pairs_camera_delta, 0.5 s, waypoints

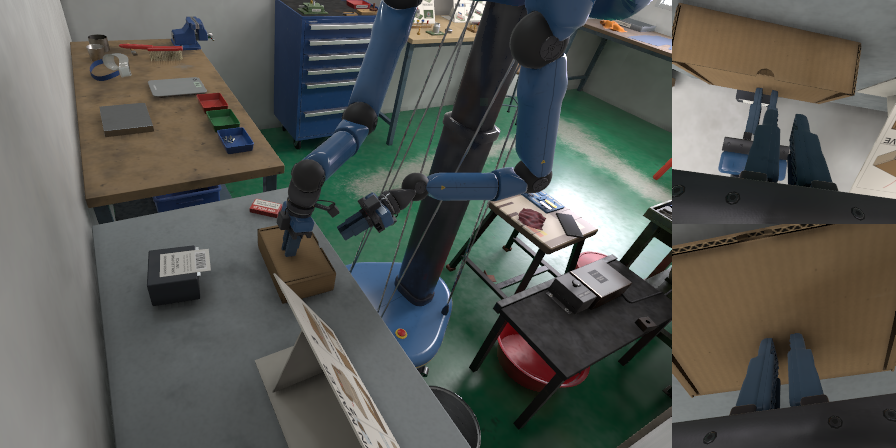R -121 64 1062, -26 78 56, 43 62 -66, 14. L 23 20 1074, -85 53 -4, 42 62 -66, 14. Base. Camera 1621, 11 -76 -64

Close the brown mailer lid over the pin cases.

R: position x=+2 y=-20 z=-18 rotation rx=-2.4 ry=+2.0 rz=+0.4 | L: position x=-1 y=+1 z=+0 rotation rx=+0.1 ry=+0.0 rz=+0.0 | base forward=+0 left=+0 turn_left=+0.0
